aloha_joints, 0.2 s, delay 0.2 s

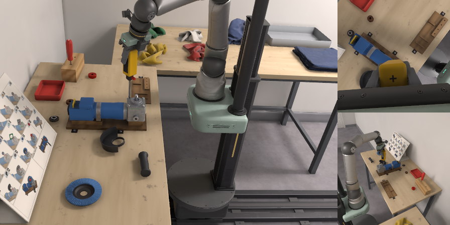R joints -76 12 -40 92 -13 77 87, 435 247 277, 23 -26 -94, -75 -66 0, 42. Torso joints 452. Camera 419 1464 847, -11 -83 -55, -99 7 8
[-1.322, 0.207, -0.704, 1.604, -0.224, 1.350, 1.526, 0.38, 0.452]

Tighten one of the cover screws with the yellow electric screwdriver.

[-1.320, 0.212, -0.705, 1.614, -0.219, 1.339, 1.533, 0.01, 0.451]
